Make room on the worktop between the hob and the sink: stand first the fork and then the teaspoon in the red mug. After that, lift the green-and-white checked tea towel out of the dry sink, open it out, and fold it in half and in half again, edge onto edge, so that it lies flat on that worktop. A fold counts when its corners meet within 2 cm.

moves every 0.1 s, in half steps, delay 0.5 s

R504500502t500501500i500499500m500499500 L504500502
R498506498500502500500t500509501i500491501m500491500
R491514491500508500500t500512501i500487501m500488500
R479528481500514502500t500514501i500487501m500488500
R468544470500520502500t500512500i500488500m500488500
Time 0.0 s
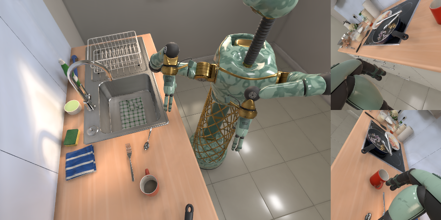C555 R501638360500600500479500402081t513490603i518589604m503590605e485635413 L567661326500600500521500598081t513510603i518411604m503411605e626600344

R458556463498526500500t500512500i500489500m500488500
R451562457498530500500t500512500i500490500m500488500
R447566455498532502500t500511500i500489500m500488500
R449568455498534502500t500509500i500494500m500495500
R449566455498534502500t500503500i500495500m500495500
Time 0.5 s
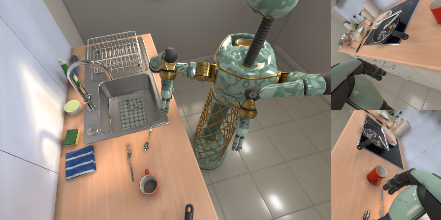C555 R496645356500600501469501405056t513505605i518573606m503575605e485638414 L567661326500600500521500598081t513510603i518411604m503411605e626600344

R449566453498532502500t500499500m500499500
R447566453498532502500t501507498i500493498m500496499
R447566455498532502500t500501500i500499500m500499500
R447566455498532502500t500508498i500496499m500497499
R447566453498532502500t500499500i500503500m500499500
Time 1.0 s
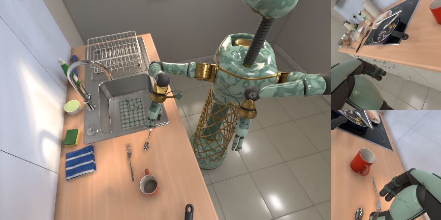C555 R481663343500600500442500419028t513519605i518559606m503561605e484640413 L567661326500600500521500598081t513510603i518411604m503411605e626600344

R449566453498534502500i500502500
R449566453498534502500t500497501
R451562455498530502500
R454556461498528504500
R466544470496522504500
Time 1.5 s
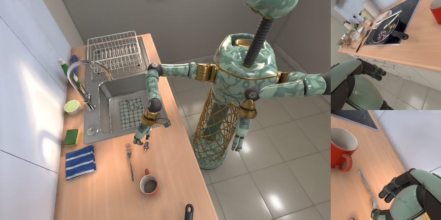C555 R465682329500600500420500440019t513524603i518555605m504557605e484634400 L567661326500600500521500598081t513510603i518411604m503411605e626599344

R479530479496516502500
R491514489498510500500
R500504498
hold
hold
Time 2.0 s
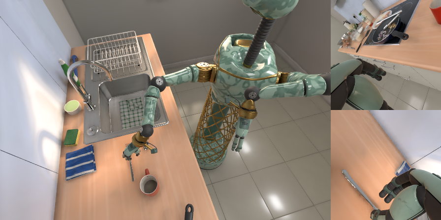C555 R452699318498600500407498463023t513521604i518557605m504557605e490636378 L567661326500600500521500598081t513510603i518411604m503411605e626599344

hold
hold
hold
R508496506
hold
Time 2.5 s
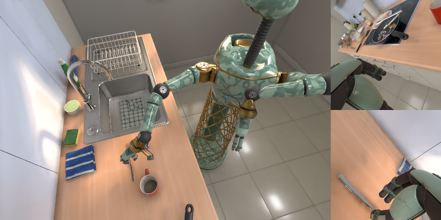C555 R450701316498600500406498467023t513521604i518557605m504557605e492639374 L567661326500600500521500598081t513510603i518411604m503411605e626599344

hold
hold
R500506504
R492516502
R488528501
R488536501
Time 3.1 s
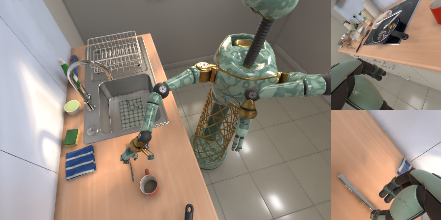C555 R450701316498600500406498467023t513521604i518557605m504557605e492638375 L567661326500600500521500598081t513510603i518411604m503411605e626599344

R496534504
R504524504
R506512506
hold
hold
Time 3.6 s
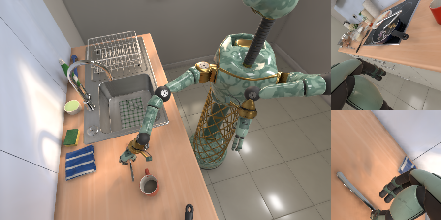C555 R447707315498600500406498467023t513521604i518557605m504557605e494644371 L567661326500600500521500598081t513510603i518411604m503411605e626599344

hold
hold
hold
R510496507
hold
hold
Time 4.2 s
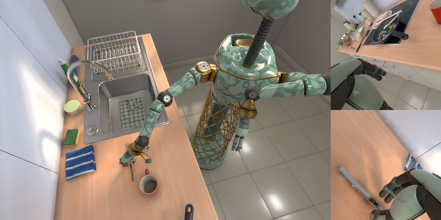C555 R446711315498600500406498467023t513521604i518557605m504557605e495647370 L567661326500600500521500598081t513510603i518411604m503411605e626599344

hold
R508500506
R508504506
R506506504
R506506504
R508508506
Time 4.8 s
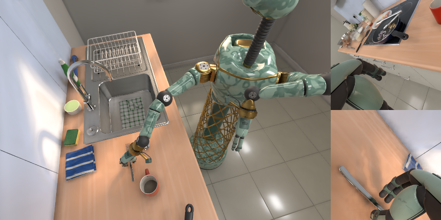C555 R447711315498600500406498467023t513521604i518557605m504557605e495646370 L567661326500600500521500598081t513510603i518411604m503411605e626599344

R508508506
R508496506
hold
R502498504
hold
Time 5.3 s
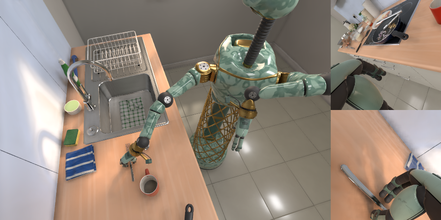C555 R447713315498600499406498467023t513521604i518557605m504557605e496648369 L567661326500600500521500598081t513510603i518411604m503411605e626599344

hold
hold
R508500506t500504500i500498500m500497500
R506502506498500502500t500506500i500496500m500496500
R506502506i500496500m500496500
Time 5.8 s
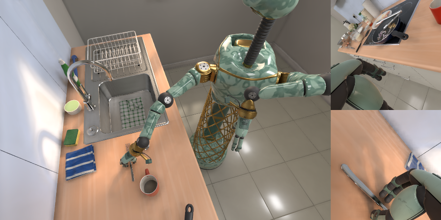C555 R447713315498600500406498467024t513521604i518557605m504557605e496648369 L567661326500600500521500598081t513510603i518411604m503411605e626599344

Rt500506500i500496500m500496500
Rt500505500i500496500m500496500
Rt500505500i500496500m500495500
Rt500506499i500495500m500495500
Rt500507499i500495500m500495500
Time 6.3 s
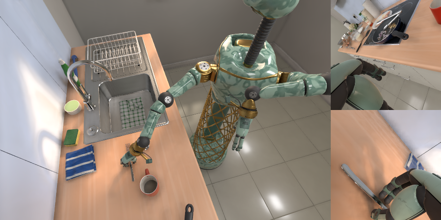C555 R447713315498600499406497467017t513524605i518554605m504554605e496648369 L567661327500600500521500598081t513510603i518411604m503411605e626599344

Ri500495500m500495500
Rt500501500i500500499m500497500
Rt501512496i499492497m500497498
Rt502524489i499485493m500494495
Rt504532483i499480490m501491494
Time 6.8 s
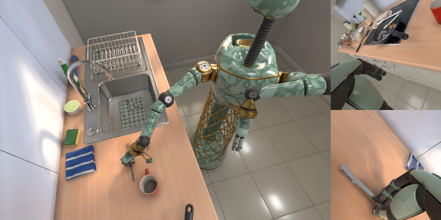C555 R447713316498600499406498467006t513529605i518548606m504547605e496648369 L567661326500600500521500598081t513510603i518411604m503411605e625600344

hold
Rt504521488i498485492
hold
R506492506
R506482506m499493497
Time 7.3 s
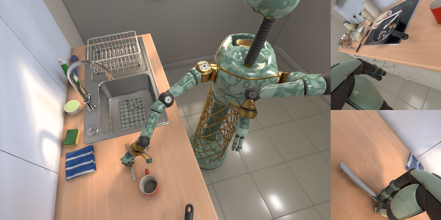C555 R447713315498600499406498467000t512539601i518542604m504542603e496648369 L567661326500600500521500598081t513510603i518411604m503411605e625600344

R508472506i499484491
R508464504
R508458506t506520489i499484492
R508450506t505517491i499487494m502495498
R508452506t504510495i500492496m502497499
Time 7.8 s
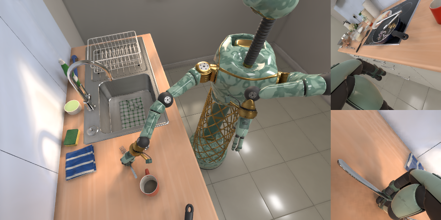C555 R446712315498600499406498467000t511541601i518543604m504542603e495647370 L567661326500600500521500598081t513510603i518411604m503411605e626599344

R506462506t504505498i500495498m502498500
R506474504
Ri498495498
hold
hold
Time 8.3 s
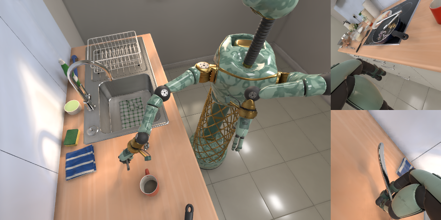C555 R447701315498600499406497467000t511542601i518540603m503542603e493639373 L567661326500600500521500598081t513510603i518411604m503411605e626599344

hold
Ri499493497
hold
hold
R506512506
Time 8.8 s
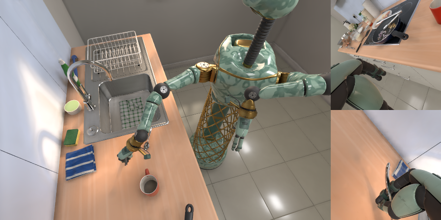C555 R447698315498600499406497467000t512540602i518543604m504542604e492637374 L567661326500600500521500598081t513510603i518411604m503411605e626599344

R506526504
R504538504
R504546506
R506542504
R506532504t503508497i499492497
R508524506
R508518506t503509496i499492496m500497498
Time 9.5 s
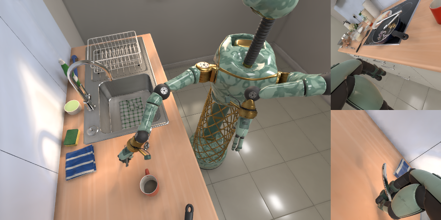C555 R447702315498600499406498467000t512540602i518543604m504542604e493641372 L567661326500600500521500598081t513510603i518411604m503411605e626599344

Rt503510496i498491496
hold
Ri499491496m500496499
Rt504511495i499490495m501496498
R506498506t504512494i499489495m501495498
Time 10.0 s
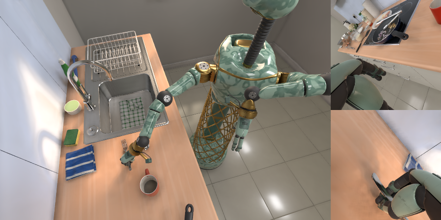C555 R447712315498600499406497467000t512540602i518542605m504542604e496647369 L567661326500600500521500598081t513510603i518411604m503411605e626599344

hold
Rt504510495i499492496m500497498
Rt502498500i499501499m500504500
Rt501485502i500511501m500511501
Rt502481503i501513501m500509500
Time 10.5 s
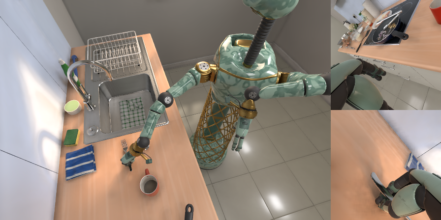C555 R447713315498600499406497467000t511541602i517541604m504542604e496648369 L567661326500600500521500598081t513510603i518411604m503411605e626599344

Ri500512501m500510501
Rt500490502i499508501m500507501
Rt500493501
Rt500494501
Rt500494501
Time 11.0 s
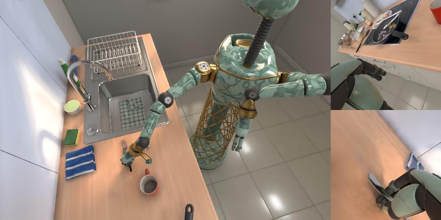C555 R447713315498600499406497467000t512534602i518546604m504548604e496648369 L567661326500600500521500598081t513510603i518411604m503411605e626599344

hold
R508500506t500495501
hold
Rt499495500
hold
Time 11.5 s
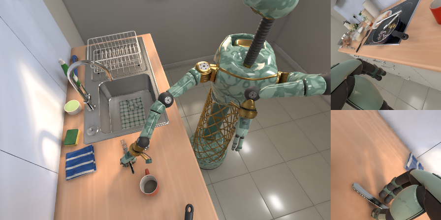C555 R446713315498600499406497467021t513523604i518557606m504557605e496648369 L567661326500600500521500598081t513510603i518411604m503411605e626599344

hold
hold
Rt499498501
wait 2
R506502506500494500500t500505500i500494500m500495500
R506502506500490500500t500506500
R504502506500486502500i500494500m500494500
R502502506500486502500t500506500i500494500m500494500
Rt499506500i500494500m500494500
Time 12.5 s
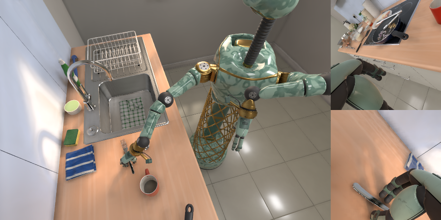C555 R447713315498600499406497467024t513521605i518557606m504557605e496647369 L567661326500600500521500598081t513510603i518411604m503411605e626599344

Rt499506500i500493500m500494500
Rt499507499i500494499m500494499
R504504504t500509497i500494497m500497498
Rt501521492i499488494m500495496
Rt503532485i498482491m501491495
